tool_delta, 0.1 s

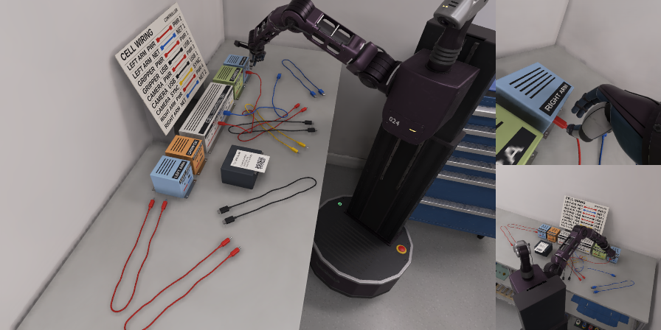R 19 746 1315, -17 98 5, 28 0 96, 19, tips 12 23 104, 19 55 105, 6 55 105, -9 34 51, -18 33 46. Base. Camera 831, 0 73 68, 100 0 0

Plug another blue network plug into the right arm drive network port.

R499500498500500500499t500501500i500500500m500500500r500500501l500501503 B500500500
